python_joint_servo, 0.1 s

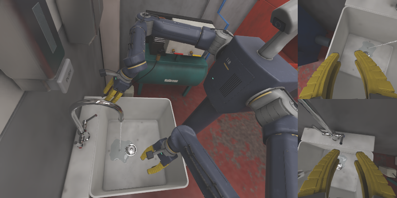R joints 88 25 -90 105 -150 94 58, 673 -41 1058, 53 11 -84, -2 -99 -14, 45. L joints 98 49 -120 135 -159 94 84, 506 273 962, 44 15 -88, 31 -95 0, 42. Camera 645 366 1623, -26 -55 -80, -97 19 18
right.servo_j([1.539, 0.443, -1.567, 1.831, -2.624, 1.634, 1.013])
right.gripper.move(0.045)
left.servo_j([1.706, 0.860, -2.091, 2.349, -2.779, 1.642, 1.466])
left.gripper.move(0.042)

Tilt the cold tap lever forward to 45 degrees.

right.servo_j([1.583, 0.487, -1.555, 1.901, -2.590, 1.680, 1.006])
right.gripper.move(0.044)
left.servo_j([1.707, 0.859, -2.091, 2.349, -2.779, 1.643, 1.466])
left.gripper.move(0.041)
